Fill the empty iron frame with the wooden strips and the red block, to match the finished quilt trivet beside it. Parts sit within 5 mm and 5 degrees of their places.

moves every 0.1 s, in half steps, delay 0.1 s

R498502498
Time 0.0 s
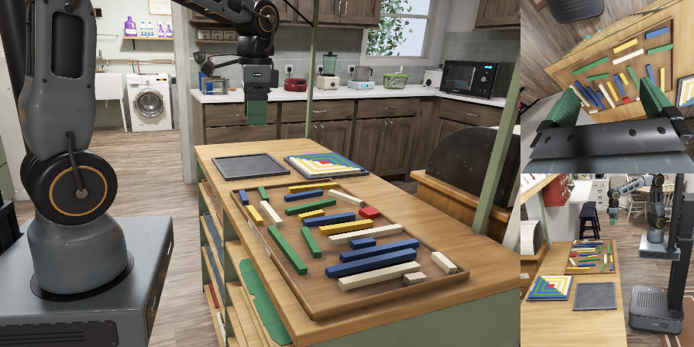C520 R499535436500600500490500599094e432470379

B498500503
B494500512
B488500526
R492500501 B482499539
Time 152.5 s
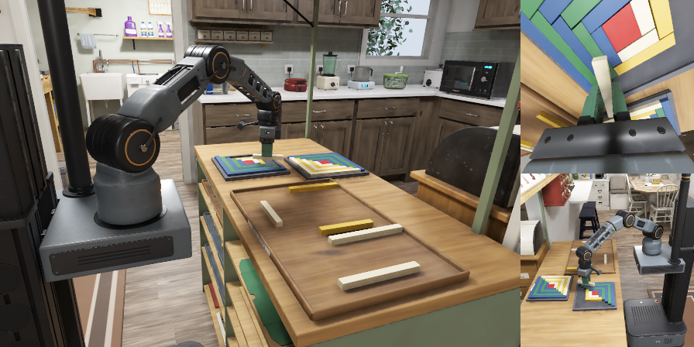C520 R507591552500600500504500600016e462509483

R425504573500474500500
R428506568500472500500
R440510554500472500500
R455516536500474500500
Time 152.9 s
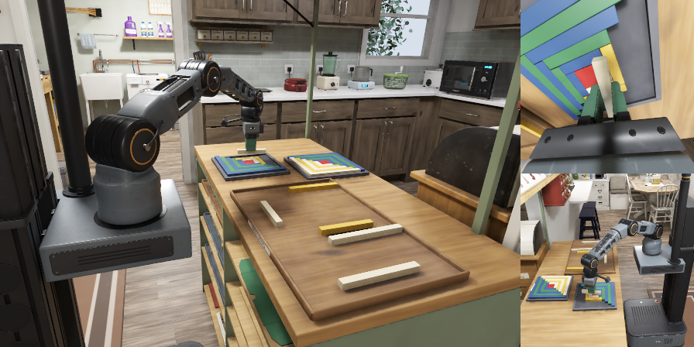C520 R491592569500600499484501599016e455520493

R474520516502478502500
R488518500502484502500
R495512493500492500500
R494504491
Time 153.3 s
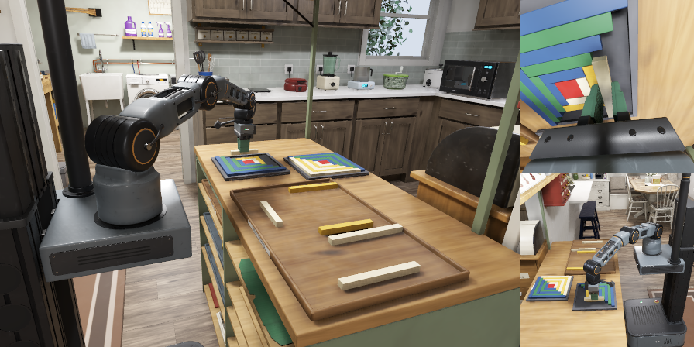C520 R486595576499600499468500595016e453529496

hold
R494500491502500500500
hold
hold
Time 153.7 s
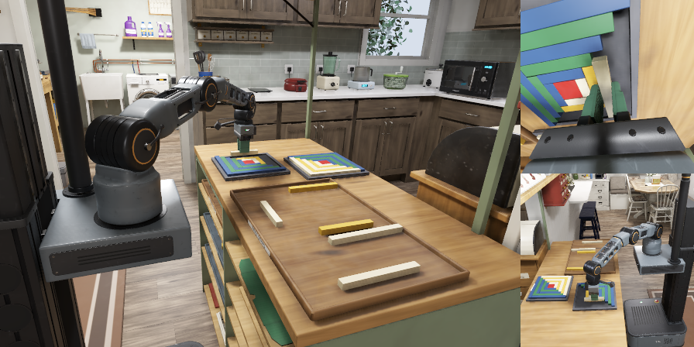C520 R486596576499600499467500594016e453529497

R494514491
R494526489
R494526485
R491514483500500500510
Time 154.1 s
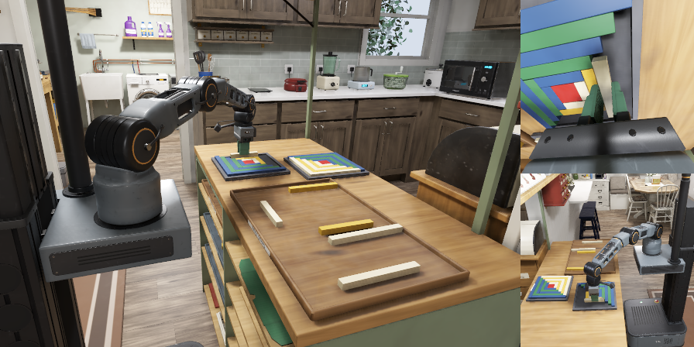C520 R486598576499600500467500594016e453530497

R494506487500500500506
R495504493500500500509
hold
R496500490
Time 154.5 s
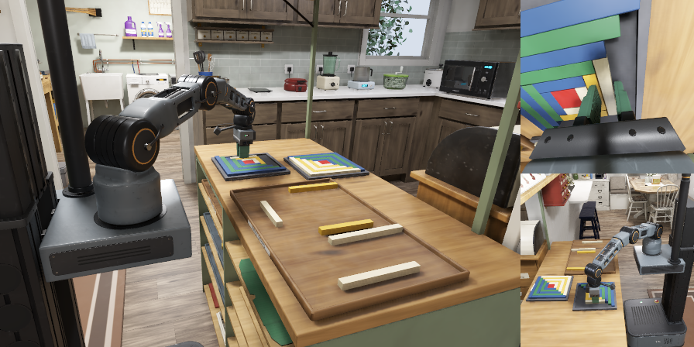C520 R485600575499600499466500594027e453529496

R499486482
R503472467500498498500
R509466442502486498500
R515468417502474500500
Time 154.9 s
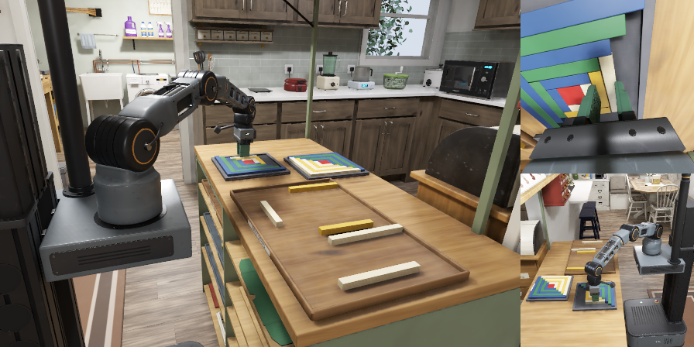C520 R486598572499600499466500594025e453523495

R521476401500468500500
R522486395498466500500
R521494391498464500500
R521498391500464500500
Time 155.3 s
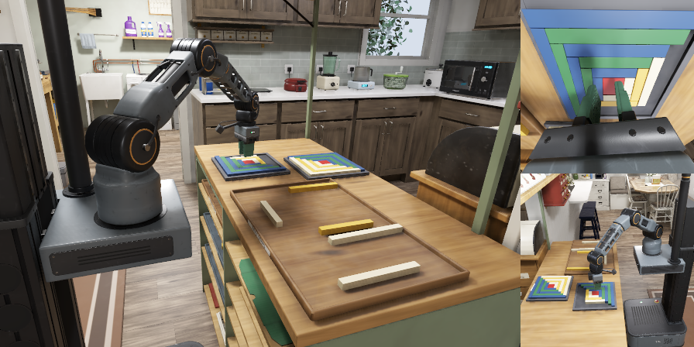C520 R490593553500600500446500584025e454503483

R521500391500464500500
R521502391498464500500
R521502391498464500500
R521500393498464498500
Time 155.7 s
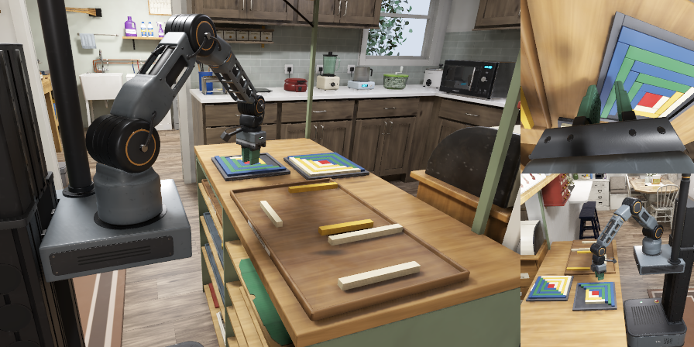C520 R495592530500600500426499567025e455491471

R521500393500464498500
R523502393500462500500
R523502393498464500500
R521500393498464500500
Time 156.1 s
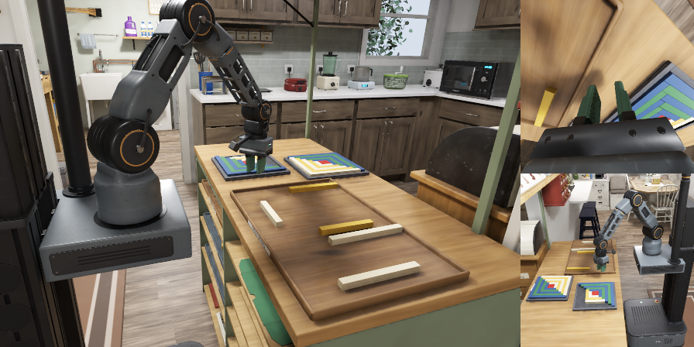C520 R500592507500600501410500544025e455483459

R521500391498464498500
R521500393500464498500
R523502393500464500500
R523502393498464500500
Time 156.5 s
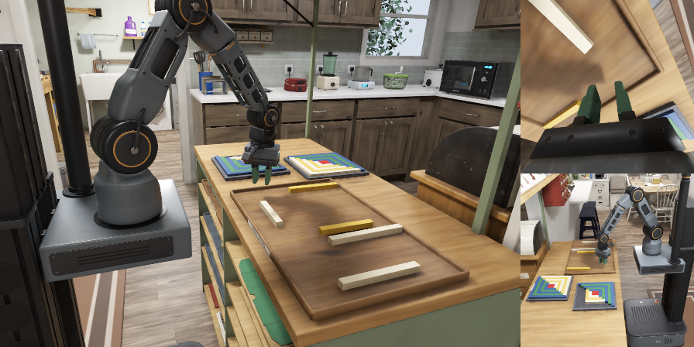C520 R505592484500600500402500519025e455479448

R522502397498464500500
R519504404498464498500
R516510421500464498500
R513516441500464500500
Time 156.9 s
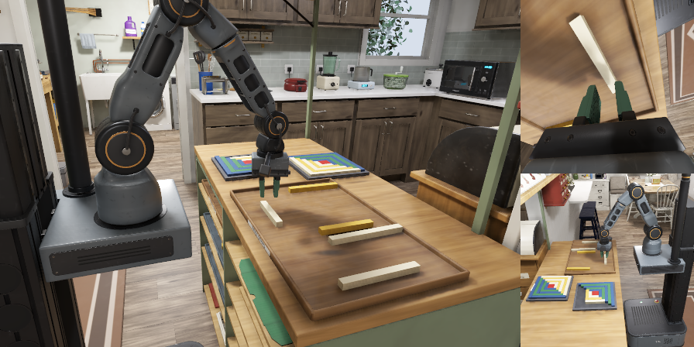C520 R509593462500600500400500492025e456477439

R506518465498470500500
R502518486498478498500
R499512496500486498500
hold
